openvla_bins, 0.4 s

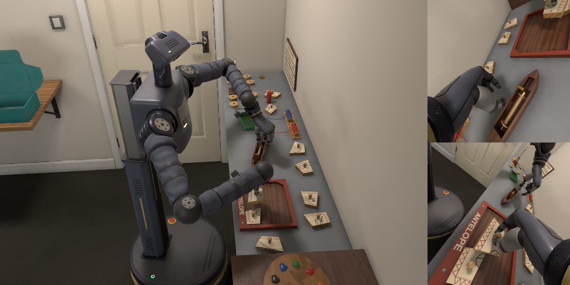R 171 195 1625, 5 79 61, 0 -61 80, 1, tips 15 35 124, 16 56 125, 7 45 62, -10 43 56, -22 42 51. L 236 6 1889, 5 83 56, -73 -34 59, 14, tips 15 -26 124, 15 -68 125, 6 -44 74, -10 -40 66, -22 -39 60. Base. Camera 1976, -5 -82 -57

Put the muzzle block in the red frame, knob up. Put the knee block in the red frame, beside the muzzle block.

120 140 148 127 112 115 0 128 128 128 128 128 128 128 128 128 128 128 128 128 128 128 145 78 198 128 104 112 37 128 128 128 128 128 128 128 128 128 128 128 128 128 128 128 128 128 128
